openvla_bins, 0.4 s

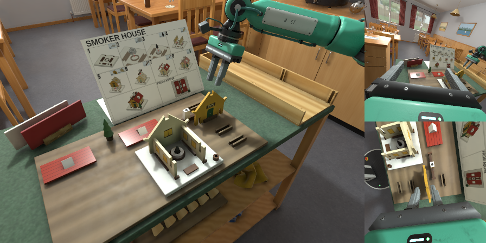R 103 -135 707, -25 85 47, -56 -52 64, 29. L -257 96 210, -23 -57 79, 97 -21 13, 110. Base. Camera 525, -1 -77 -64

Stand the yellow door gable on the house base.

131 133 137 129 128 128 66 128 128 128 128 128 128 255 128 128 128
